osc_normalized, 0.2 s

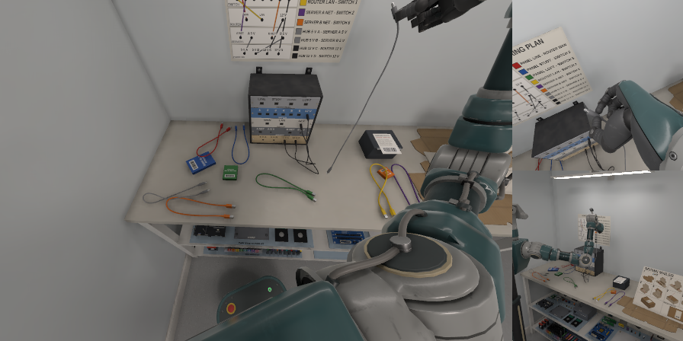R 478 -508 496, 62 44 -65, 50 -86 -12, 0, tips 18 36 106, 19 56 108, 6 44 64, -10 43 56, -22 42 51. Base. Camera 120 -33 633, 53 -21 -82, -37 -93 0

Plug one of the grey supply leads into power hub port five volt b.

[-0.019, -0.008, -0.013, 0.189, 0.032, -0.111, 1.00, 0.000, 0.000, 0.000, 0.000, 0.000, 0.000, 0.000, 0.000, 0.000, 0.000, 0.000, 0.000, 0.000, 0.000, 0.000, 0.000, 0.000, 0.000]
